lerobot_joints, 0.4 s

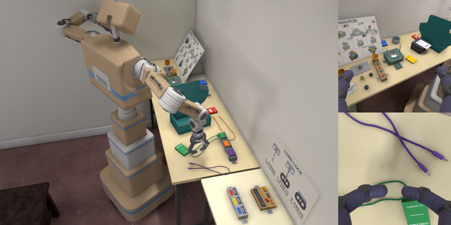R joints 68 114 -110 115 -44 -9 -78, 106 -574 59, 8 -2 -100, -96 28 -8, 19, tips 0 -18 130, 0 17 130. L joints 77 116 -64 113 -46 58 159, 284 419 396, 47 -75 -46, -82 -57 8, 126, tips 0 75 146, 0 -74 147. Torso joints 576. Base. Camera -646 -1243 1159, 49 60 -63, 76 -65 -3
{"right_j1.pos": 67.5, "right_j2.pos": 113.8, "right_j3.pos": -109.7, "right_j4.pos": 115.1, "right_j5.pos": -44.1, "right_j6.pos": -8.6, "right_j7.pos": -77.5, "right_grip.pos": 15, "right_thumb_x.pos": 0.0, "right_thumb_y.pos": -18.3, "right_thumb_z.pos": 130.4, "right_index_x.pos": 0.0, "right_index_y.pos": 17.3, "right_index_z.pos": 130.3, "left_j1.pos": 77.0, "left_j2.pos": 116.1, "left_j3.pos": -64.2, "left_j4.pos": 112.6, "left_j5.pos": -46.2, "left_j6.pos": 57.8, "left_j7.pos": 159.2, "left_grip.pos": 100, "left_thumb_x.pos": 0.0, "left_thumb_y.pos": 74.6, "left_thumb_z.pos": 146.0, "left_index_x.pos": 0.0, "left_index_y.pos": -74.1, "left_index_z.pos": 146.5, "t1.pos": 575.8, "forward.pos": 0.0, "left.pos": 0.0, "turn_left.pos": 0.0}

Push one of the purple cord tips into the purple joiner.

{"right_j1.pos": 62.8, "right_j2.pos": 112.3, "right_j3.pos": -106.1, "right_j4.pos": 113.0, "right_j5.pos": -49.5, "right_j6.pos": -5.7, "right_j7.pos": -92.4, "right_grip.pos": 15, "right_thumb_x.pos": 0.0, "right_thumb_y.pos": -18.0, "right_thumb_z.pos": 130.0, "right_index_x.pos": 0.0, "right_index_y.pos": 17.4, "right_index_z.pos": 130.2, "left_j1.pos": 77.0, "left_j2.pos": 116.1, "left_j3.pos": -63.9, "left_j4.pos": 112.6, "left_j5.pos": -46.4, "left_j6.pos": 57.9, "left_j7.pos": 159.3, "left_grip.pos": 100, "left_thumb_x.pos": 0.0, "left_thumb_y.pos": 74.6, "left_thumb_z.pos": 146.0, "left_index_x.pos": 0.0, "left_index_y.pos": -74.1, "left_index_z.pos": 146.5, "t1.pos": 574.3, "forward.pos": 0.1, "left.pos": 0.1, "turn_left.pos": 0.0}
